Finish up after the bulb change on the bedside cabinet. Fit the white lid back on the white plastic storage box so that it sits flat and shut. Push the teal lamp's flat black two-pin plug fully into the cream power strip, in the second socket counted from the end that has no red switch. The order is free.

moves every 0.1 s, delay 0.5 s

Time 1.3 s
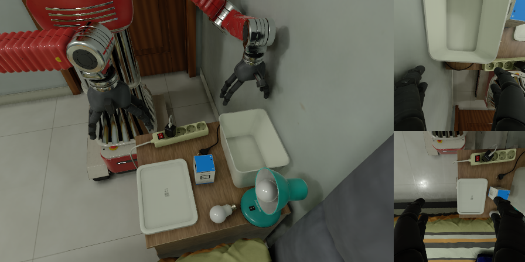C553 R452627350500600500597500522126t518426647i518574647m482574647r482426647e372576364 L544650402500600500403500478126t518574647i518426647m482426647r482574647e530621477

R500498501 L500499501
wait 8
R498499500 L499500498499500500500
R488499498 L493508486493501501500t500496500i500504500m500504500r500496500e504496504
R477499496 L487517472488503502500t500493500i500507500m500507500r500492500e506493507
R472499495 L485520467485503502500t500490500i500510500m500510500r500490500e499500504
R472498494 L483518467485503502500t500490500i500510500m500510500r500490500e491510499
R472499495 L477508474492508498500t500492500i500510500m500510500r500490500e492509491
R471498494 L470496481499513493500t500494500i500510500m500510500r500490500
R471498494 L466491485503515490500t500495500i500511500m500511500r500489500
R472499495 L465494486504516491500t500494500i500511500m500511500r500489500
R472499495 L464497485503517492500t500493499i500511497m500511497r500489497
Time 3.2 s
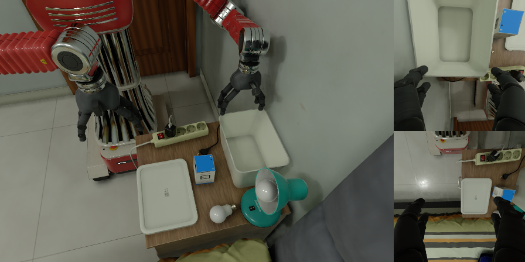C553 R443628348500600500597500522126t518426647i518574647m482574647r482426647e361577362 L539657390498599484402495481113t518565647i518435647m482435647r482564647e529621478

R471498495 L463500485503517492500t500492500i500511493m500511493r500489493
R472498495 L462503485502517493500t500492500i500511489m500511489r500489489
R472499495 L462506485502517494500t500492497i500510487m500510487r500490487
R471499494 L462509485502518496500t500491493i500510491m500510491r500490491
R473499495 L462512486502518496500t500491489i500510495m500510495r500491495
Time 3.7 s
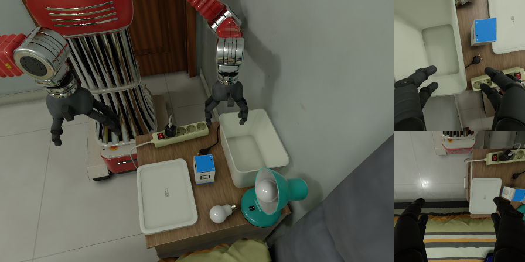C553 R428628345500600500597500522126t518426647i518574647m482574647r482426647e347578361 L523657380506599484400507506086t518554647i518452647m482452647r482548647e528622466

R483498497 L464514487502518497500t500491487i500510498m500510498r500490498
L465516487502518498500t500491491i500506499m500506499r500494499
L467518488503518499500t500492496i500505500m500505500r500495500
L468520490503518500500t500493499i500505500m500505500r500495500
L470521491503519501500t500494500
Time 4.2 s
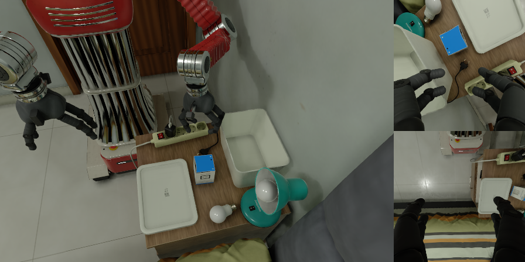C553 R413628341500600500597500522126t518426647i518574647m482574647r482426647e333578362 L503661371512598486409517537053t518539642i518470632m482470632r482530632e521625453

L474521492503518501500t500495500
L476522493504518501500t500494500
L478524495504518502500t500500499
L481524496504518502500t500498498i500505498m500505498r500495498
L483524498504518502500t500499500i500500501m500500501r500500501
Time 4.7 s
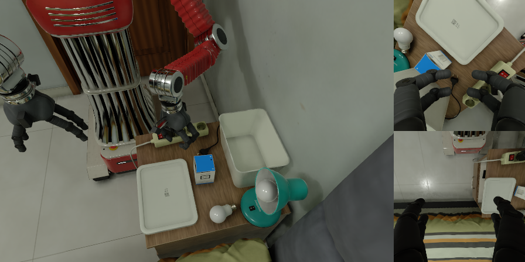C553 R410627341500600500597500522126t518426647i518574647m482574647r482426647e332578362 L485671365511599487427516566030t518526631i518480631m482480631r482520631e513628444

L486523499504518502500t500498500i500502499m500502499r500498499
L490523501505517502500t500498501i500498501m500498501r500502501e496498492
L493522503504516502500
L496519503503514502500
L498511503502509501500
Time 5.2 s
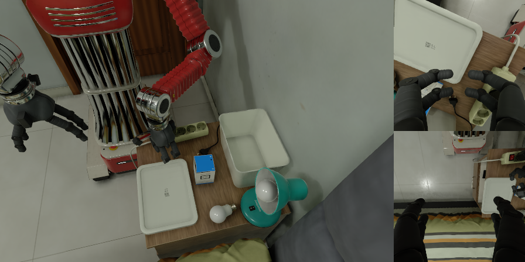C553 R411627341500600500597500522126t518426647i518574647m482574647r482426647e332578362 L474684361505600493452509587021t518521630i518484630m482484630r482516630e508629438

hold
hold
hold
hold
hold
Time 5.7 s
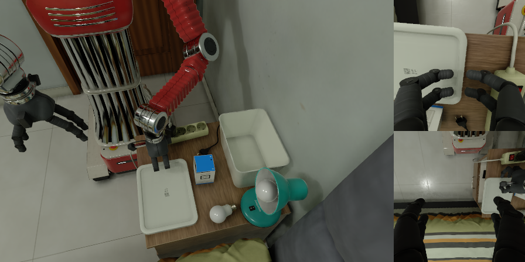C553 R411627341500600500597500522126t518426647i518574647m482574647r482426647e332578362 L470696362500600500479500598020t518518631i518482631m482482631r482518631e506629436

hold
hold
hold
R500498501 L500497501
R500497501
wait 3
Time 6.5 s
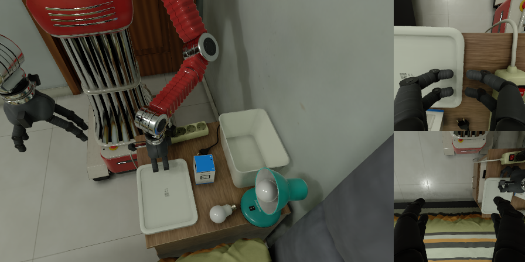C553 R411627341500600500597500522126t518426647i518574647m482574647r482426647e332578362 L470696362500600500480500598020t518518631i518482631m482482631r482518631e506629436

L500504500500500501500
L500509500
L500510501
L500508501
L499506500
L499506500
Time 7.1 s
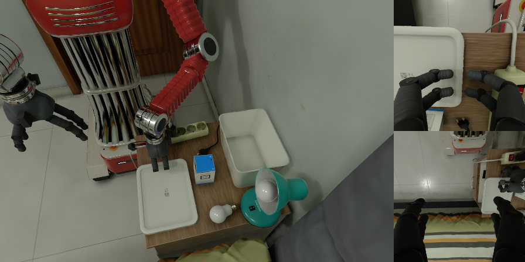C553 R411627341500600500597500522126t518426647i518574647m482574647r482426647e332578362 L470696362500600500480500598020t518518631i518482631m482482631r482518631e506629436

hold
hold
hold
Lt500496500i500503500m500503500r500496500
Lt500495500i500505500m500505500r500495500
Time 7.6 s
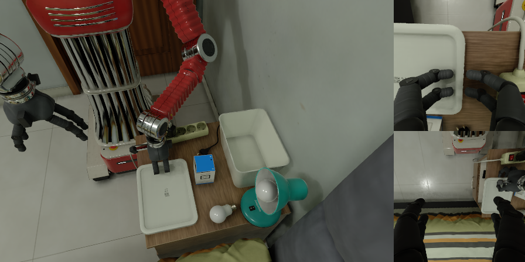C553 R411627341500600500597500522126t518426647i518574647m482574647r482426647e332578362 L470701362500600500480500598020t518518631i518482631m482482631r482518631e504630436

Lt500495500i500505500r500495500
L500499501t500496500i500505500m500505500r500495500
Lt500499500i500505500m500505500r500495500
Lt500502500i500505500r500499500
Lt500499498i500504498m500503498r500495497
Lt500497498i500504497m500504497r500494496
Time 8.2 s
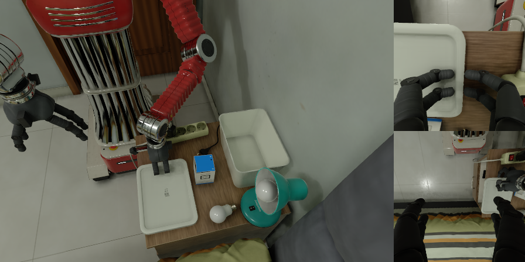C553 R411627341500600500597500522126t518426647i518574647m482574647r482426647e332578362 L469702362500600500480500598013t518514631i518485630m482485630r482514631e504630436

Lr500493496
Li500505497m500505497r500493496
Li500506497m500506497r500492496
Lt500496498i500507496m500507496r500491495
hold
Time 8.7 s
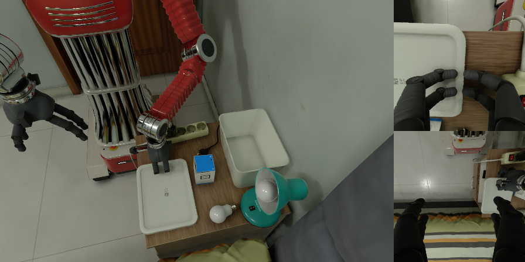C553 R411627341500600500597500522126t518426647i518574647m482574647r482426647e332578362 L469702362500600500480500598008t518513630i518489630m482488630r482513631e504630436

Lt500495497i500508495m500508495r500490494
L500496500i500509495m500509495r500489494
L500492500t500494497i500510495m500510495r500488494
L500490500t500493496i500511494m500511494r500487493
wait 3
R499496501 L500495500
R499490501e501497502 L500489500e496495502
R500482501499500500500e502493505 L500481499499500500500e492489505
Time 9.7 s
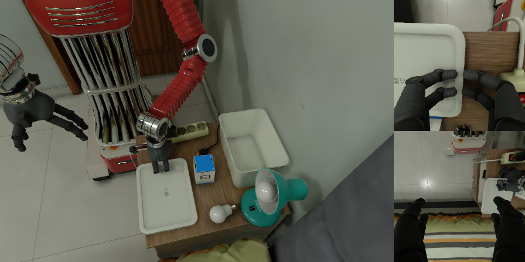C553 R411627341500600500597500522126t518426647i518574647m482574647r482426647e332578362 L469700362499600500480500598008t518513630i518489630m482488630r482512631e505629436

R501475501e504489507 L500475500e490483505
R500472502e504486506 L500472501e491481505
R500473500e503484506 L500473500e492480504
R499475501e503483505 L499475501e493481503
R500477501e502484505 L500476501499500499500e494480503
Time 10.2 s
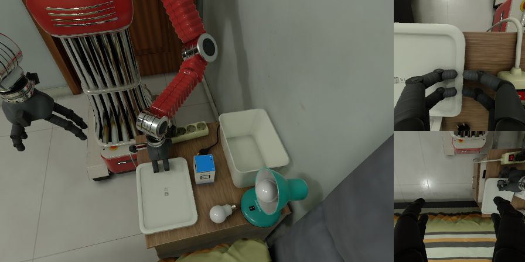C553 R410625341500600500597500522126t518426647i518574647m482574647r482426647e332576363 L470697362499600500480500598008t518513630i518489630m482488630r482512631e503627437

R500477501e503484505 L500477501e494480503
R500478501e503484505 L500478501e493480503
R500479501e502484505 L500479501500500500500e493481503
R500479501e502484505 L500479501e492481503
R500482501e503486506 L499481502e491482503
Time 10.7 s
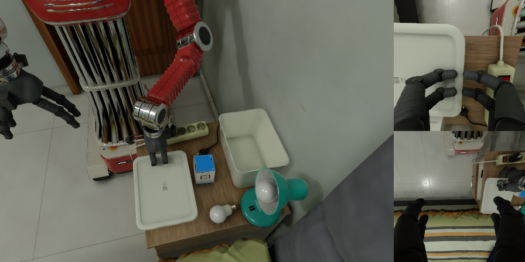C553 R410611341500600500597500522126t518426647i518574647m482574647r482426647e334568366 L470684362499600500480500598008t518513630i518489630m482488630r482512631e499617439

R500487501e503490506 L499486501e490483503
Re503498505 L500493501e492492502
R499498501501500500500 L500498502500500500500e496499502
L500499501e499503501
hold
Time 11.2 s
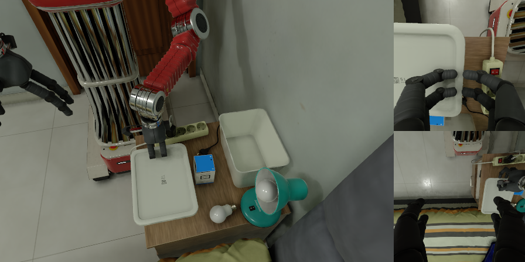C553 R411600341500600499597500522126t518426647i518574647m482574647r482426647e336560369 L470673362500600500480500598008t518513630i518489630m482488630r482512631e495607440

R500497501
L501496501
L511488505
L523479511
L533475515
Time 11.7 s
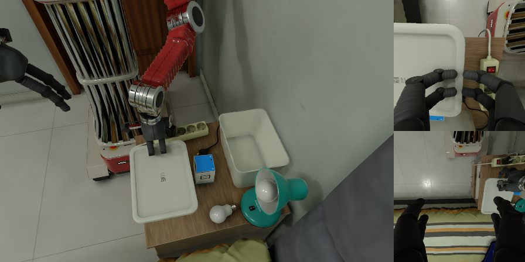C553 R410599341500600501597500522126t518426647i518574647m482574647r482426647e336559370 L470671362499600500480500598008t518513630i518489630m482488630r482512631e493605441

L537477517
L543481518
L546486518499500500500
L549492519
L550495519498500499500
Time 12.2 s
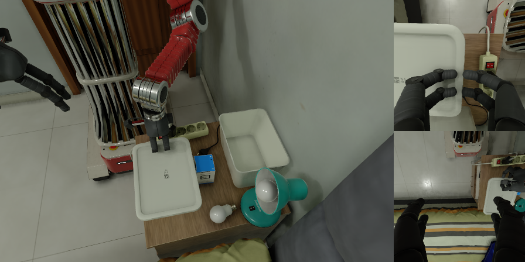C553 R411598341500600501597500522126t518426647i518574647m482574647r482426647e337559370 L476666365500600500480500598008t518513630i518489630m482488630r482512631e500604445

L551498520
L550500519498501500500
L548501517
L544503515499500499500
L537505512
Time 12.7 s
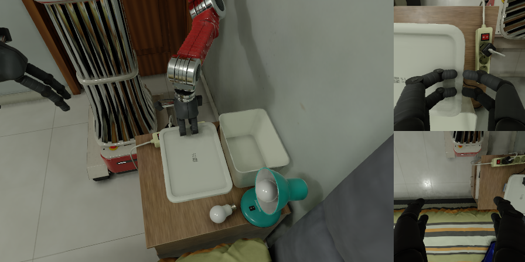C553 R411598341500600501597500522126t518426647i518574647m482574647r482426647e336559370 L499659375500600499480501598008t518513630i518489630m482488630r482512631e515600458

L530506510
L518504506499500500500
hold
hold
hold
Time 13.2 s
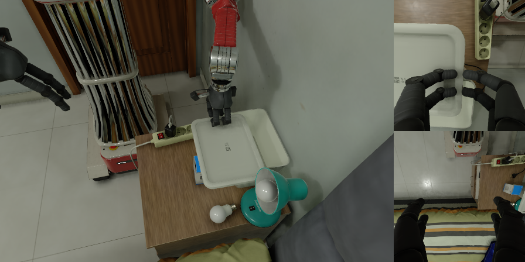C553 R411598341500600501597500522126t518426647i518574647m482574647r482426647e336559370 L524660384500600497481503598008t518513630i518489630m482488630r482512631e525594468

hold
hold
L500498500e493507500
Le483516500
Le476521500
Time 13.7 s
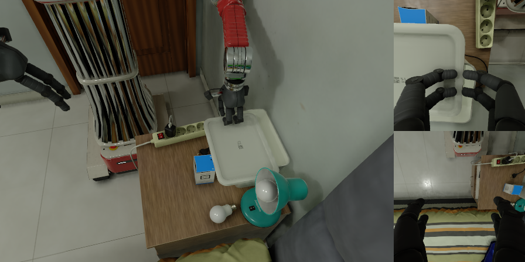C553 R410598341500600501597500522126t518426647i518574647m482574647r482426647e336559370 L530662386500600496481504598008t518513630i518489630m482488630r482512631e526593470

Le474521499
Le473520497
Le472519495
Le471517494
Le471516492
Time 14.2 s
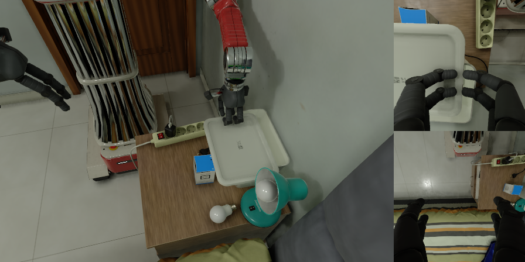C553 R411598341500600501597500522126t518426647i518574647m482574647r482426647e336559370 L530662386500600496481504598008t518513630i518489630m482488630r482512631e520598469

Le471514490
Le470513489
Le472509489
Li500512493m500512493
hold
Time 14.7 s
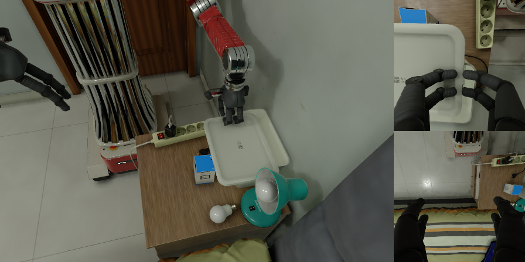C553 R411598341500600501597500522126t518426647i518574647m482574647r482426647e337559370 L530662386500600496481504598008t518513630i518489630m482488630r482512631e506608466

hold
hold
L502498503
L513499512499500499500
L525500521
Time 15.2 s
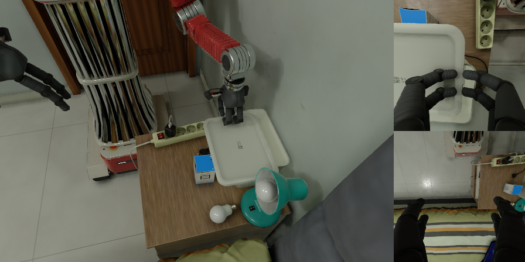C553 R411598341500600501597500522126t518426647i518574647m482574647r482426647e336559370 L530662386500600496481504598008t518512630i518489630m482488630r482512631e496612462

L528500523499500499500e509500516
L523500520499500499500
L516501514
L509502508
L504503504
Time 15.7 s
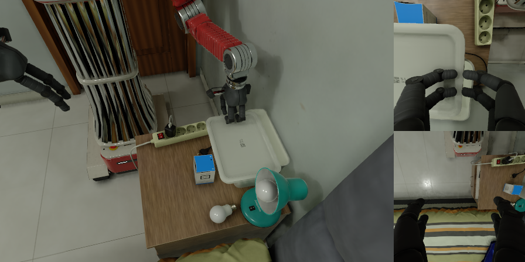C553 R411598341500600501597500522126t518426647i518574647m482574647r482426647e336559370 L535662390501600496481504598008t518512630i518489630m482488630r482512631e498611466

L501504501
L500505500
L499505500
L500502501
hold
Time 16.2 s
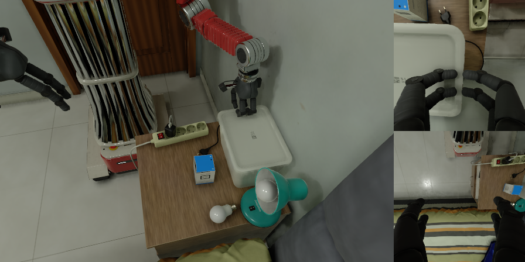C553 R411598341500600501597500522126t518426647i518574647m482574647r482426647e336559370 L543664396502600495481505598008t518513630i518489630m482488630r482512631e500611470

L500499501
hold
Lt500496498i500509495m500509494r500491496
Lt500498499i500503498m500503498r500497498
L500498500t500501500i500500501m500499500r500501500
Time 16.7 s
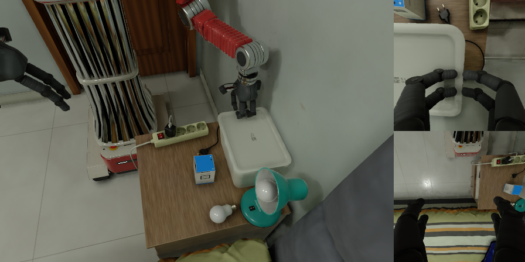C553 R411598341500600501597500522126t518426647i518574647m482574647r482426647e336559370 L543666397502600495481505598008t518512630i518489630m482488630r482512631e500611470

Li500499500
Lt500501500i500499500m500499500r500501500
Lt500502500i500498500m500498500r500502500
L500497501t500504500i500496500m500497500r500503500
L500490500t500507500i500492500m500493500r500507500
L500484497500498500500t500507501i500492500m500492500r500507500
L502485485501494501500
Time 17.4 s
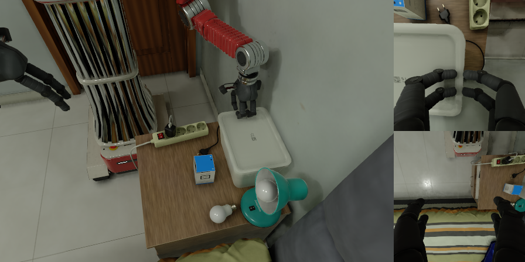C553 R411598341500600501597500522126t518426647i518574647m482574647r482426647e336559370 L543666396502600495481505598010t518513630i518488631m482487631r482513631e500611470

L505491473502491501500
L507495463502488501500
L507497459502486501500
L508498457501485501500
L508499460501486500500
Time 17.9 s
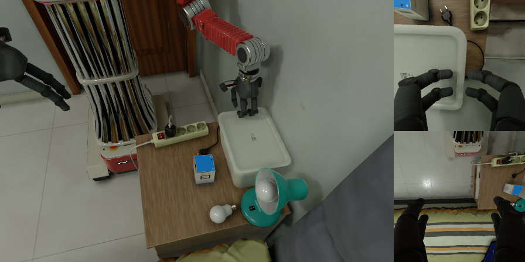C553 R410598341500600500597500522126t518426647i518574647m482574647r482426647e336559370 L543662394502600495477505597026t518522631i518479631m482479631r482521631e501611467

L506501469501489500500
L503505481501493500500
L501509493
L500511498499499500500
L500512501
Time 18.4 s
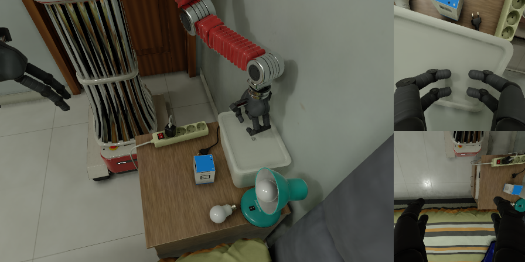C553 R411598341500600500597500522126t518426647i518574647m482574647r482426647e336559370 L548661373500600499454501589028t518522631i518478631m482478631r482522631e503601443

L500511501
L500507501
L499506501
Lt500500501i500499501r500501501
Lm500499501
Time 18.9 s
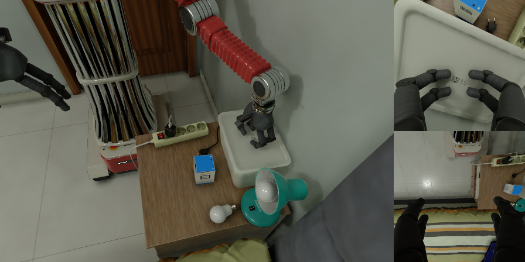C553 R411598341500600501597500522126t518426647i518574647m482574647r482426647e336559370 L549667368500600500448500585028t518522631i518478631m482478631r482522631e504596436

L499505502i500498501
L498500502r500501502
L495494503i500498502m500498502
L488489504501501498500
L480484506501501496500i500500501m500499500
L469484510502501495500i500501499m500501499r500500499
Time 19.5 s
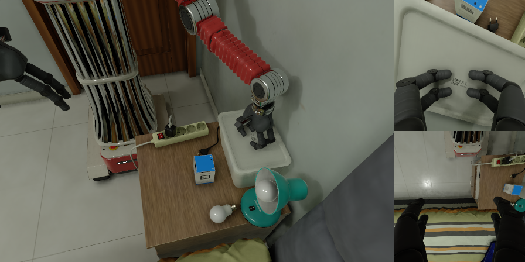C553 R410598341500600500597500522126t518426647i518574647m482574647r482426647e337559370 L549667368500600500448500585027t518522630i518479630m482479630r482522630e504596435

L460486513503502495500
L453492515503502494500
L450497515503502493500
L449504515504503492500
L452512514504503492500
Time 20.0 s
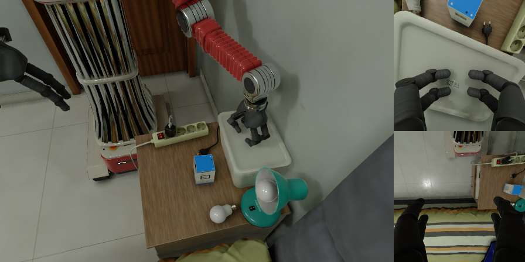C553 R410598341500600501597500522126t518426647i518574647m482574647r482426647e337559370 L541662370505600501449501586029t518522631i518477631m482477631r482522631e499603441

L462527514503502493500
L476539514502501495500
L491546512502500497500
L502548508502499498500
L509547505502498499500
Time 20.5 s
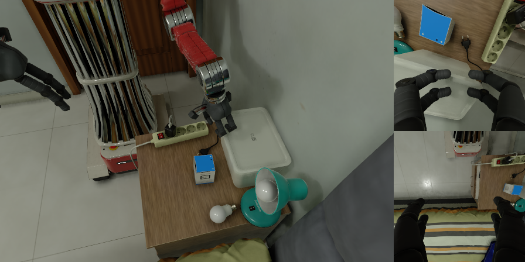C553 R410598341500600501597500522126t518426647i518574647m482574647r482426647e337559370 L516662377518598507454502589028t518522631i518478631m482478630r482522630e484613452

L512541502501498499500
L512531499501499499500
L510522498
L505510499500500500500
L502503501
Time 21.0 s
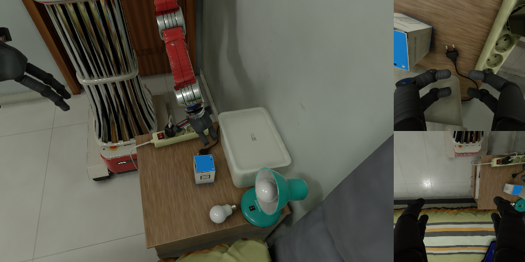C553 R411598341500600500597500522126t518426647i518574647m482574647r482426647e336559370 L512686382524596511453501588028t518522631i518478631m482478630r482522630e479614454

L500499500500500500500
hold
hold
hold
L500498501
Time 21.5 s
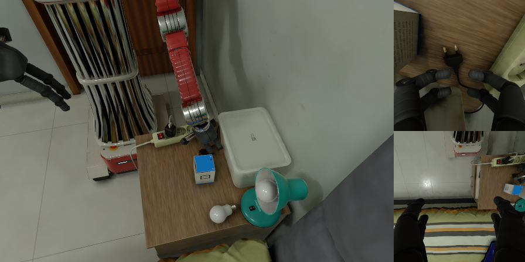C553 R411598341500600500597500522126t518426647i518574647m482574647r482426647e336559370 L516697382524596513452500588028t518522631i518478631m482478630r482522630e481612449

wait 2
L503503498501498498500
L505507496501496497500
L504508496501497498500
L501507499500498500500
L497505499497495503500
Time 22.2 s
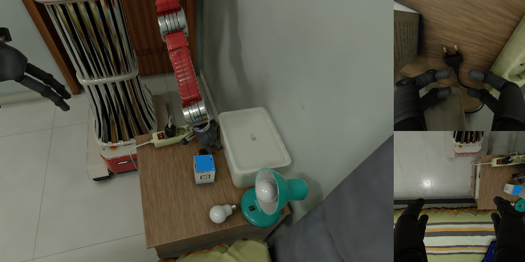C553 R411598341500600501597500522126t518426647i518574647m482574647r482426647e337559370 L516697382524596513452500588028t518522631i518478631m482478630r482522630e481612449

L493502497494490506500
L492500496493487508500
L491500496493487509500
L490500496493487508500
L490500497493487508500
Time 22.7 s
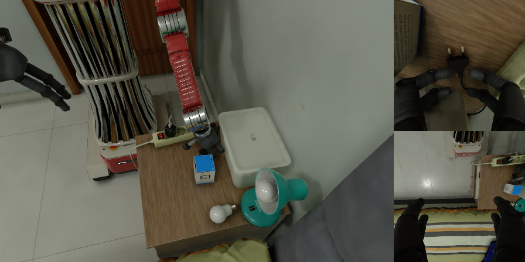C553 R411598341500600500597500522126t518426647i518574647m482574647r482426647e336559370 L517701381525595515448500585028t518522631i518478631m482478630r482522630e482609443

L491501497492487508500
L493501497493488508500
L496500500496492505500
L500499503
L501499504
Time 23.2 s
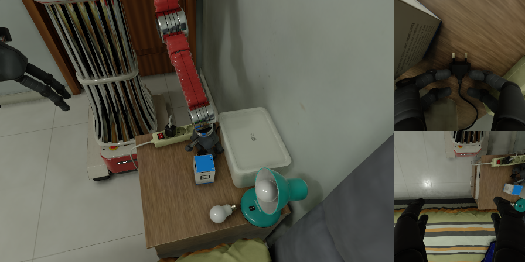C553 R411598341500600501597500522126t518426647i518574647m482574647r482426647e336559370 L512702378509599507430501571028t518522631i518478631m482478630r482522630e480611445

hold
hold
hold
hold
hold
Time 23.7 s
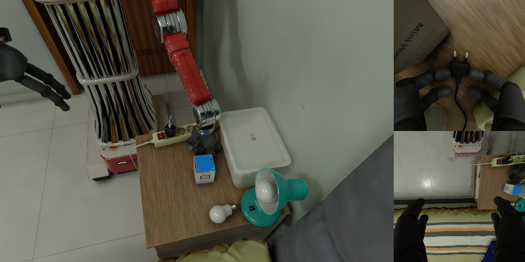C553 R410598341500600501597500522126t518426647i518574647m482574647r482426647e336559370 L510703377500600500420500560028t518522631i518478630m482478630r482522630e479612447

hold
L503499501499503500500
L506500502499505500500
L505500502499504500500
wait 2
Lt500498500i500502500m500502500r500498500
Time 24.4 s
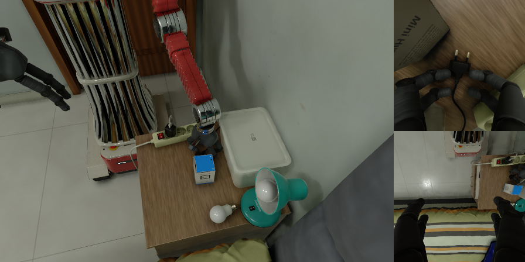C553 R411598341500600501597500522126t518426647i518574647m482574647r482426647e336559370 L510703378500600500420500561028t518522631i518478630m482478630r482522630e480612447

L500498500t500495500i500505500m500505500r500495500
hold
Lt500496500i500505500m500505500r500495500
Lt500502500i500499500m500505500r500495500
Li500499500m500505500r500495500
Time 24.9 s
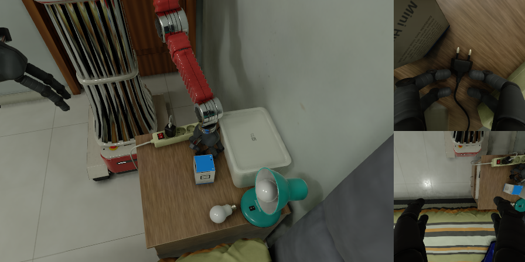C553 R411598341500600501597500522126t518426647i518574647m482574647r482426647e336559370 L511703378500600499423501564027t518522631i518478630m482479630r482522630e481612448

Lm500505500r500495500
Lm500505500r500495500
Lm500505500r500495500
Lm500505500r500495500
Lm500505500r500495500
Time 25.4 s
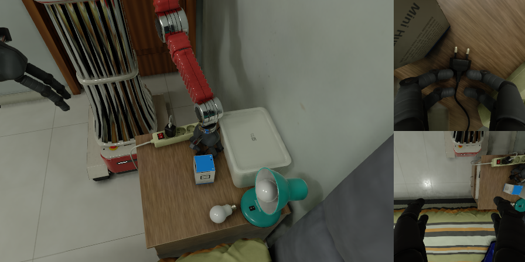C553 R411598341500600501597500522126t518426647i518574647m482574647r482426647e336559370 L512703378500600499423501564022t518520631i518481631m482486631r482514630e481612448

Lm500505500r500495500
Lm500506500r500494500
Lm500507499r500493499
Lt500494498i500504498m500505496r500495496
Lt500491497i500509496m500510492r500490492
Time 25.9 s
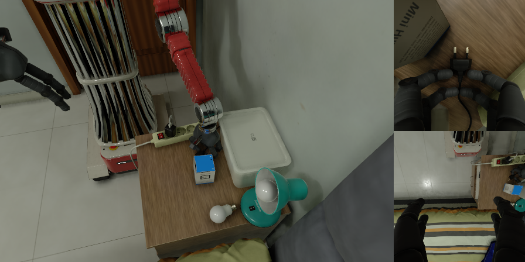C553 R411598341500600501597500522126t518426647i518574647m482574647r482426647e336559370 L512703378500600499423501564023t518520631i518481631m482492631r482508631e481612448

Lt500489496i500513494m500515489r500485489
Lt500495498i500507497m500511493r500489493
Lt500495498i500508497m500512493r500488493
Lt500494497i500509496
Lt500493497i500510496m500514492r500486492
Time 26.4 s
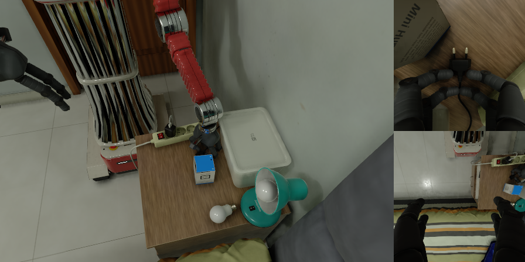C553 R411598341500600501597500522126t518426647i518574647m482574647r482426647e336559370 L512703378500600499423501564017t518516630i518483629m482493632r482508632e481612448

Li500511495m500515491r500485491
Lt500492496
Lt500491496i500513494m500516490r500484490
hold
hold
hold
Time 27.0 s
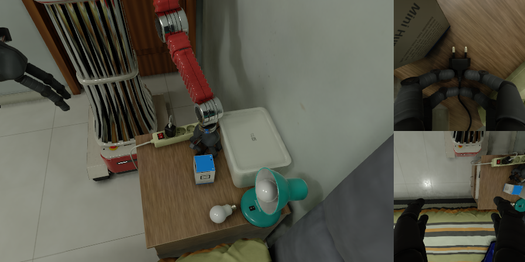C553 R410598341500600501597500522126t518426647i518574647m482574647r482426647e336559370 L512703378500600499423501564015t518515630i518484630m482493632r482507632e481612448

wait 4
L499497500
L499494500
L497490501
L495488501
L493487501
L493487501
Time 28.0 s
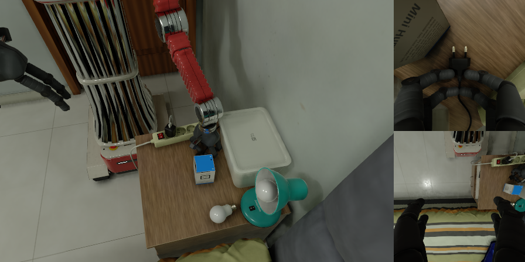C553 R410598341500600501597500522126t518426647i518574647m482574647r482426647e336559370 L512702378500600499423501564015t518515630i518484630m482493632r482507632e480612448

L495491501
L498496500
hold
hold
L500493502497506496500
